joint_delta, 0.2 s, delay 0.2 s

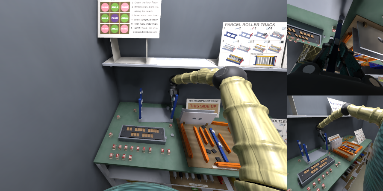R joints 108 14 33 59 148 95 15, 842 -200 215, -58 -5 -82, 8 -100 1, 19. Torso joints 790. Base. Camera 139 15 805, 81 8 -58, 10 -100 0

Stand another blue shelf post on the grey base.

R494500507492492501502488 B500500500
